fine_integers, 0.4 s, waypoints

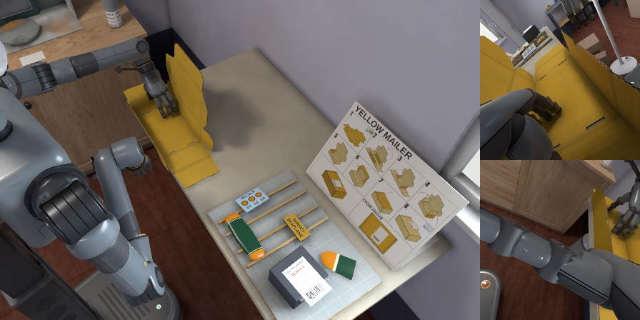R 293 6 909, -16 -25 -95, 54 78 -30, 90, tips 123 0 31, 29 106 123, 6 107 125, -18 107 121. L 569 271 867, 3 -2 -100, 11 99 -2, 96, tips 17 8 122, 29 -106 123, 6 -108 125, -18 -107 121. Base. Camera 21 -731 2019, 41 42 -81, 71 -70 0
29280,615,90893,-9013,-28921,4492,8990,12347,29,3132,2907,10605,12346,560,10733,12475,-1800,10708,12103,56914,27149,86690,1707,31055,-345,9600,1739,834,12168,2908,-10620,12336,560,-10758,12464,-1798,-10682,12079,0,0,0

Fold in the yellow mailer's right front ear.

31380,322,90497,-12833,-26741,4501,9016,12346,29,3141,2872,10607,12366,560,10779,12486,-1769,10734,12124,56726,27398,85077,1723,31233,270,9544,1726,755,12181,2868,-10632,12374,560,-10150,12664,-1771,-10689,12075,2,0,-2
